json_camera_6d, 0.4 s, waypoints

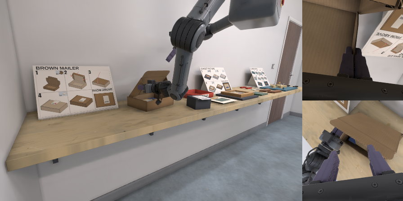R 112 -263 944, -62 78 12, 2 -13 99, 60. L -66 -84 935, -72 -11 69, -70 17 -70, 6. Base. Camera 1179, 2 -97 -23
{"right": {"position": [0.112, -0.263, 0.944], "rotation": [-0.787, -0.614, -0.063, 0.022, -0.130, 0.991], "gripper": 0.060}, "left": {"position": [-0.066, -0.084, 0.935], "rotation": [0.043, 0.980, 0.196, -0.696, 0.170, -0.697], "gripper": 0.006}, "base": [0.000, 0.000, 0.000]}

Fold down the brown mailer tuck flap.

{"right": {"position": [0.017, -0.235, 0.961], "rotation": [-0.722, -0.487, -0.491, -0.525, -0.076, 0.848], "gripper": 0.060}, "left": {"position": [-0.066, -0.080, 0.937], "rotation": [0.056, 0.982, 0.179, -0.698, 0.166, -0.696], "gripper": 0.000}, "base": [-0.001, -0.001, 0.000]}
